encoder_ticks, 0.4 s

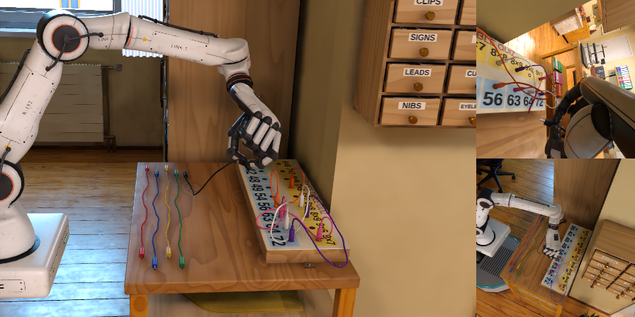R joints -18 22 82 -80 102 25, 628 -1 947, -36 -41 -84, 75 -66 0, 0, tips 25 54 154, 28 79 156, 9 64 89, -15 61 80, -31 60 72. Torso joints 332. Base. Camera 454 -1249 1438, 12 93 -35, 99 -11 5
1842,2294,2981,1141,3208,2329,0,25,54,154,28,79,156,9,64,89,-15,61,80,-31,60,72,332,0,0,2048

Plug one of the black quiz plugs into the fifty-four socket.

1794,2262,3059,1142,2968,2253,0,28,67,148,29,67,150,9,64,89,-15,61,79,-31,60,72,332,0,0,2048
